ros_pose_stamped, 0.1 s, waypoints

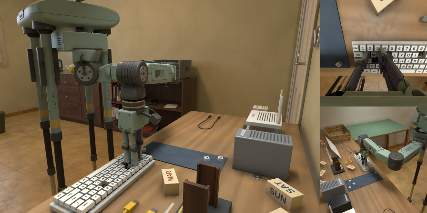R 685 -69 771, 0 0 -100, 36 -93 0, 26. Base. Camera 1181 -395 1061, -74 63 -23, 65 76 0
pose: {position: {x: 0.6854, y: -0.0691, z: 0.7711}, orientation: {x: -0.983, y: -0.181, z: 0.001, w: 0.002}}
gripper: {position: 0.0258}
base: {forward: 0.0000, left: 0.0000, turn_left: 0.000}

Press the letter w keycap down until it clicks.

pose: {position: {x: 0.6854, y: -0.0694, z: 0.7707}, orientation: {x: -0.983, y: -0.181, z: 0.001, w: 0.001}}
gripper: {position: 0.0261}
base: {forward: -0.0003, left: -0.0001, turn_left: 0.000}
